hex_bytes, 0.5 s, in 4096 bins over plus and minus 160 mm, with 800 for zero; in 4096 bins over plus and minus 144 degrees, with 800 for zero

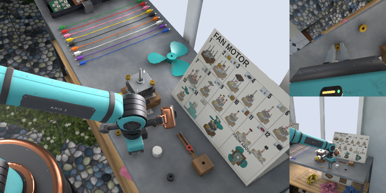R -38 911 440, 0 100 0, -23 0 97, 16. Camera 926, 0 81 58, 100 0 0

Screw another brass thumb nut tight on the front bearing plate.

7DD88B57C8017FC767FFF
